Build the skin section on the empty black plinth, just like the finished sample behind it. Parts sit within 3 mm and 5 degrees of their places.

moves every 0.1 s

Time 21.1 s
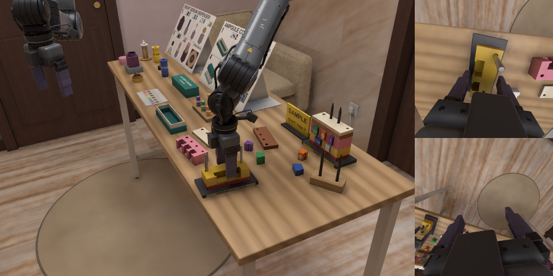C531 R391597482500600500415500553094e376572567 L506652462500600500466500594062e548533499

L501467502500487500500
L502464504500478500491
L502465507501468501500
L503468509501460501495
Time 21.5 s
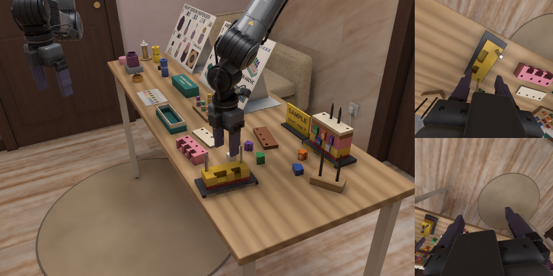C531 R391597482500600500415500553094e376572567 L507637464500600500432500573048e554520497

L504471512500455500500e511478509
L504473515500454500495e512488522
L505478520501454500500
L507483522501455500495
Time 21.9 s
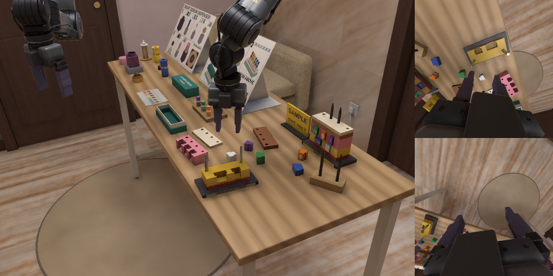C531 R391597482500600500415500553094e376572567 L509625472500600500401500512038e559514506

L508490524500454500500e506514550
L509498527500453500495e501518553
L508508527500454500500e494526556
L508515524500455500497e489527552
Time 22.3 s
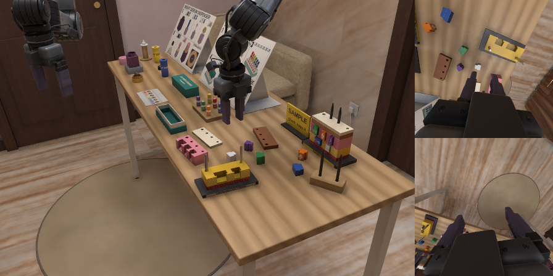C531 R391597482500600500415500553094e376572567 L513626483500600500417500444030e560522529

L506521521500455500500
L506525519500454500500
L504529517500454500500
L504531515500454500500
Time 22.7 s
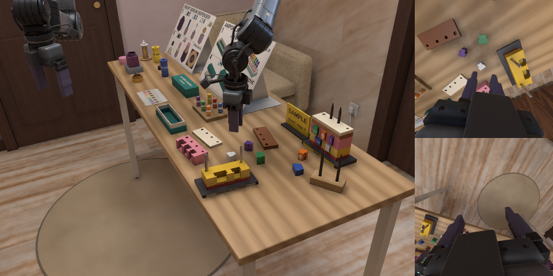C531 R391597483500600500415500553094e376572566 L515638491500600500474500404030e552533547

L504532511500456499500e462535539
L504534510500458499500e445544543
L501533509500464500500e442540536
L501529507500473500500e449530524
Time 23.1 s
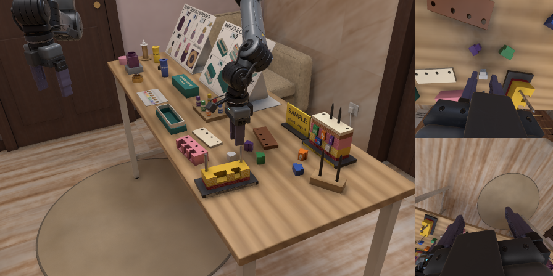C531 R391597483500600500415500553094e376571567 L516652495499600501533501406030e531550564

L502520503499483500500e463519514
L501512502499491499500e479510507
L501505500500497499500e488506503
Le491504502
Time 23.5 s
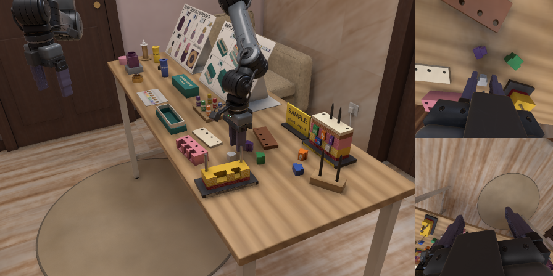C531 R391597482500600500415500553094e376571567 L517657496500600500545500411030e520556567

L500500499e492503503
Le492504503
hold
L500500500
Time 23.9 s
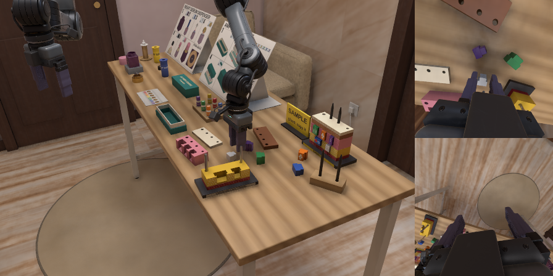C531 R391597482500600500415500553094e376572567 L517657496500600500544500410030e517557568

hold
hold
L500504500e495502500
L501508500e491504500
L500514500e489506499
